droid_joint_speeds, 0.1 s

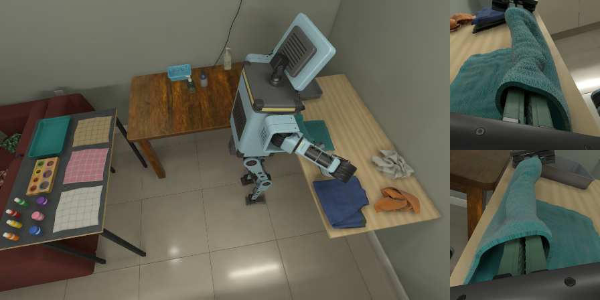R joints 92 43 -139 106 43 35 162, 323 -82 886, 0 96 -26, 87 13 47, 4. L joints 87 51 -133 106 28 33 173, 319 111 883, 1 -96 -27, -88 12 -45, 5. Torso joints 503. Base. Camera -337 -923 2207, 5 55 -83, 99 -15 -4

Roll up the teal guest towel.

[0.01, -0.03, -0.03, 0.09, 0.04, -0.35, -0.05, 1.00, 0.03, -0.04, -0.07, 0.12, -0.01, -0.40, -0.02, 1.00, 0.000, 0.000, 0.000, 0.00]
